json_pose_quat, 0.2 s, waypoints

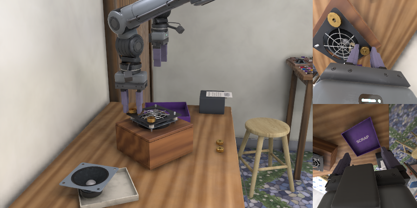R 548 -58 244, 0 0 -100, 0 -100 0, 94. L 555 288 154, 0 0 -100, 100 6 0, 35. Base. Camera 219 1211 508, 25 -91 -33, -97 -26 -2
{"right": {"position": [0.548, -0.058, 0.244], "rotation": [0.000, -1.000, 0.000, 0.000], "gripper": 0.094}, "left": {"position": [0.555, 0.288, 0.154], "rotation": [0.000, -0.684, -0.730, 0.001], "gripper": 0.035}, "base": [0.000, 0.000, 0.000]}

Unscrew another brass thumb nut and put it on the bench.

{"left": {"position": [0.555, 0.287, 0.154], "rotation": [0.001, -0.835, -0.550, 0.001]}}
